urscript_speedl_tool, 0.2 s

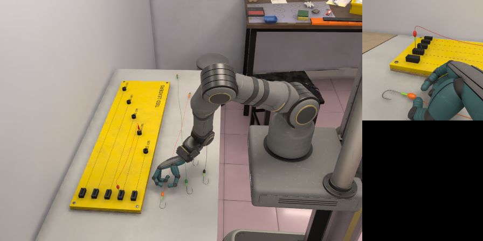R -90 916 787, -13 72 -68, -98 0 18, 7, tips 15 25 90, 15 53 91, 6 36 62. Base. Camera 935, -3 63 78, 100 4 0

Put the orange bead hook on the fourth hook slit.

speedl(in_tool([0.001, 0.022, 0.071, 0.00, 0.00, 0.00]), a=5)
rq_move(230)
set_thumb([0.000, 0.000, 0.000])
set_index([0.000, 0.000, 0.000])
set_middle([0.000, 0.000, 0.000])
set_base([0.000, 0.000, 0.00])
